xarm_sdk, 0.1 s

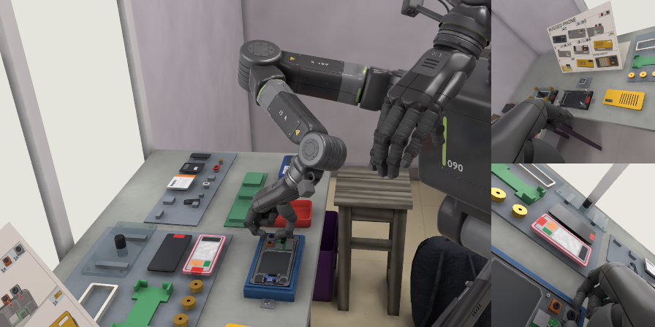R 409 -234 27, 2 1 -100, 70 -72 1, 9, tips 17 30 107, 18 64 108, 6 44 69, -10 42 59, -22 40 55. L 397 96 343, 0 0 -100, -100 0 0, 96, tips 15 12 123, 21 -106 124, 4 -106 125, -13 -107 122, -28 -104 102. Base. Camera 915 527 660, -46 -77 -45, -84 54 -7
right.set_servo_cartesian([409.2, -234.5, 26.8, 179.7, -0.9, 44.2])
right.set_gripper_position(75)
right.move_thumb(17.1, 30.1, 106.8)
right.move_index(17.6, 63.6, 108.3)
right.move_middle(6.4, 43.7, 68.6)
right.move_ring(-10.0, 41.7, 59.4)
right.move_little(-21.6, 40.0, 54.9)
left.set_servo_cartesian([397.3, 95.9, 342.7, 179.9, 0.1, -90.0])
left.set_gripper_position(850)
left.move_thumb(15.1, 12.0, 123.1)
left.move_index(21.1, -105.7, 124.2)
left.move_middle(4.0, -106.2, 125.3)
left.move_ring(-12.5, -106.9, 121.5)
left.move_little(-28.1, -104.4, 102.2)
base.move(0.0, 0.0, 0.0)

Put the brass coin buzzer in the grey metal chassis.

right.set_servo_cartesian([408.6, -237.1, 43.6, 179.7, -0.9, 46.2])
right.set_gripper_position(71)
right.move_thumb(17.8, 30.1, 106.8)
right.move_index(17.2, 63.6, 108.2)
right.move_middle(6.4, 43.7, 70.6)
right.move_ring(-10.1, 41.7, 60.6)
right.move_little(-21.6, 40.0, 56.9)
left.set_servo_cartesian([397.5, 95.9, 342.7, 179.9, 0.1, -90.0])
